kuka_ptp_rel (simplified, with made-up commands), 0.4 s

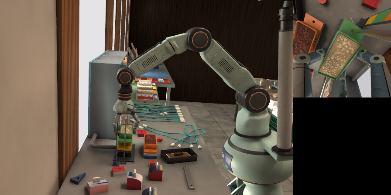R joints -5 34 83 1 54 4, 547 55 107, -1 2 -100, 100 1 -1, 67, tips 0 -48 147, 32 21 146, -32 21 146. Torso joints 245. Base. Camera 468 1254 577, -1 -97 -25, -100 0 7

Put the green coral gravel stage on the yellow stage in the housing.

GRIP(90.7)
SET_thumb({thumb_x 0.0, thumb_y -22.0, thumb_z 1.9})
SET_index({index_x 17.7, index_y 12.4, index_z 1.0})
SET_middle({middle_x -17.7, middle_y 12.5, middle_z 1.0})
